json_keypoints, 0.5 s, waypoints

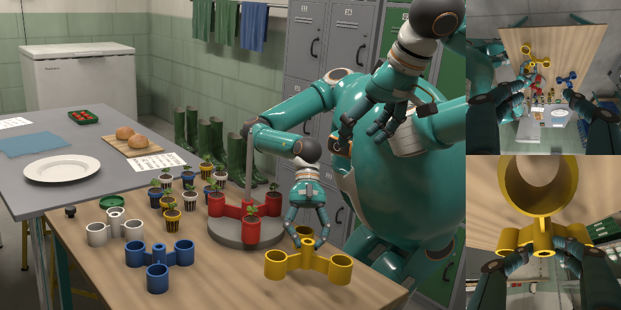R 309 276 112, 11 63 -76, -98 19 1, 24, tips 0 -20 145, 12 21 146, -12 21 146. L 298 465 441, 18 -40 -90, 91 42 0, 61, tips 0 40 146, 12 -38 147, -12 -39 147. Base. Camera 616 1172 675, -13 -93 -35, -99 12 3
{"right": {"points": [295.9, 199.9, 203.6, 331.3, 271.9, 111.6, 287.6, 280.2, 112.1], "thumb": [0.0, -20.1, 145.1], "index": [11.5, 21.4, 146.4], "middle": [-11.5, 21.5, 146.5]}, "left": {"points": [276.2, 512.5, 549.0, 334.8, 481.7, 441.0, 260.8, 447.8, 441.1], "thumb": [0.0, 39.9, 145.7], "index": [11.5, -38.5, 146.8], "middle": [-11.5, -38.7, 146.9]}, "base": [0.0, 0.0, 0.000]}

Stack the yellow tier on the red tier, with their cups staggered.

{"right": {"points": [303.6, 98.4, 370.4, 326.9, 173.6, 278.7, 297.6, 177.3, 279.0], "thumb": [0.0, -4.0, 138.6], "index": [11.5, 7.9, 142.4], "middle": [-11.5, 8.2, 141.9]}, "left": {"points": [276.2, 512.1, 549.4, 335.2, 481.4, 441.3, 260.5, 447.3, 441.4], "thumb": [0.0, 40.5, 145.7], "index": [11.5, -38.7, 146.9], "middle": [-11.5, -39.5, 146.9]}, "base": [0.0, -0.2, 0.000]}
